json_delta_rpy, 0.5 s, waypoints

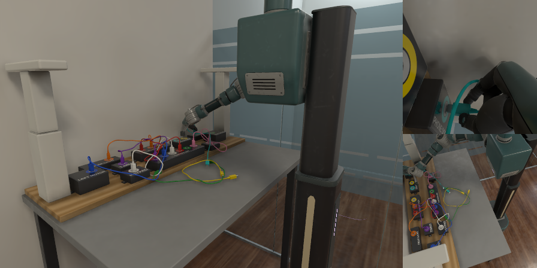R 712 -406 84, 9 -79 -60, 98 -4 20, 4, tips 13 33 125, 16 60 127, 7 45 63, -10 43 56, -22 42 51. Base. Camera -240 706 402, 61 -76 -23, -78 -62 -1

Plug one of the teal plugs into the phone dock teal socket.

{"arm": {"position": {"x": -2.0, "y": 1.2, "z": -4.9}, "rotation": {"roll": 0.0, "pitch": -0.1, "yaw": -1.2}, "grip": 0.00, "thumb": {"thumb_x": 4.6, "thumb_y": 25.2, "thumb_z": -9.3}, "index": {"index_x": 4.8, "index_y": -26.7, "index_z": -11.1}, "middle": {"middle_x": 0.0, "middle_y": 0.1, "middle_z": 0.0}, "ring": {"ring_x": -0.2, "ring_y": 0.3, "ring_z": 0.4}, "little": {"little_x": 0.4, "little_y": 0.0, "little_z": 0.1}}, "base": {"forward": -0.1, "left": -0.1, "turn_left": 0.0}}
